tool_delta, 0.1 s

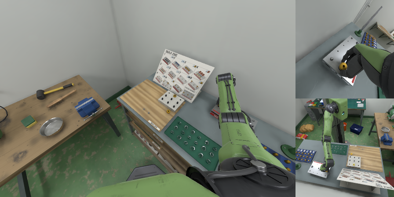R 529 575 421, -6 99 9, 79 10 -61, 24, tips 13 26 124, 24 66 125, 6 65 123, -10 43 56. Base. Camera 648, 0 77 64, 100 0 0

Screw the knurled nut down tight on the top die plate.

R501500500500500500510t501493500i500507501m500507501r500498504 B500500500
